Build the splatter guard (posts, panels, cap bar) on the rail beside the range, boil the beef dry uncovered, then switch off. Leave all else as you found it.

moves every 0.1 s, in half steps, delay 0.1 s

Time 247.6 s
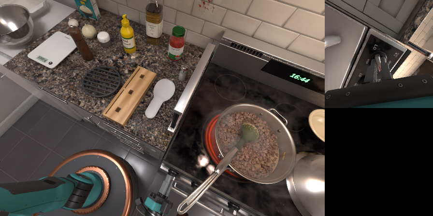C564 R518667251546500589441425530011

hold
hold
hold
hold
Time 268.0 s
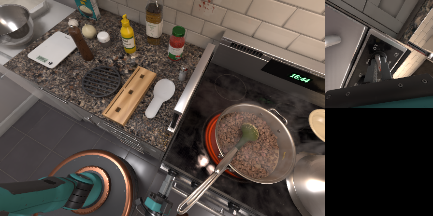C564 R518667251546500589441425530011

hold
hold
hold
hold
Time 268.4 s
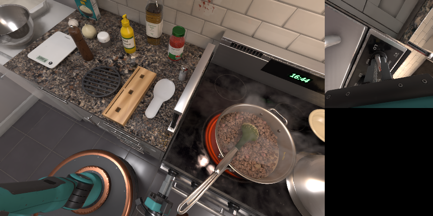C564 R518667251546500589441425530011

hold
hold
hold
hold
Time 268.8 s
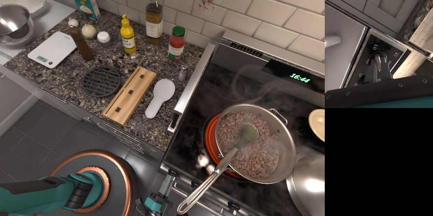C564 R518667251546500589441425530011

hold
hold
hold
hold
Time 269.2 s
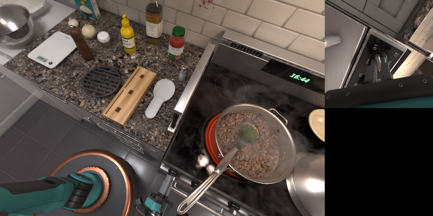C564 R518667251546500589441425530011

hold
hold
hold
hold
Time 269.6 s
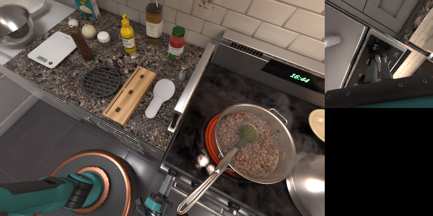C564 R518667251546500589441425530011

hold
hold
hold
hold
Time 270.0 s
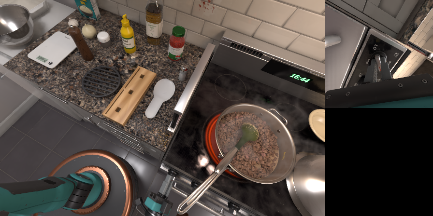C564 R518667251546500589441425530011

hold
hold
hold
hold
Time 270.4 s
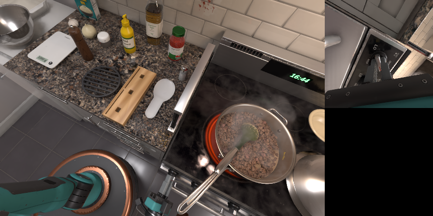C564 R518667251546500589441425530011

hold
hold
hold
hold
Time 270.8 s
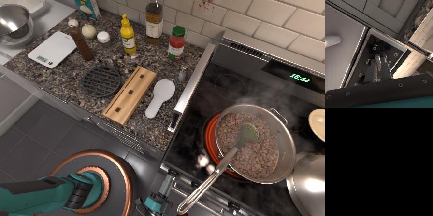C564 R518667251546500589441425530011

hold
hold
hold
hold
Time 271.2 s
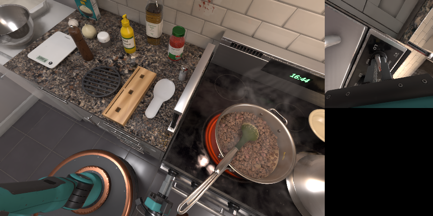C564 R518667251546500589441425530011

hold
hold
hold
hold
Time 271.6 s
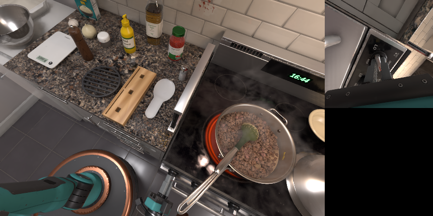C564 R518667251546500589441425530011

hold
hold
hold
hold
